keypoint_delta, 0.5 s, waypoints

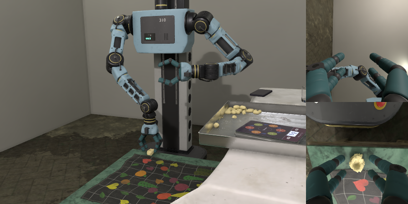R -28 586 1478, 0 100 0, 93 0 -38, 48, tips 19 -32 131, 19 32 131, -19 32 131, -19 -32 131. L 32 185 1370, -100 0 6, 0 -100 0, 51, tips 19 34 131, 19 -34 131, -19 -34 131, -19 34 131. Camera 619, -1 23 97, 100 3 0

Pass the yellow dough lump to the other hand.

R500513500496501502504501498t500500500i500499500m500499500r500501500 L500500500t500500500i500500500m500501500r500499500
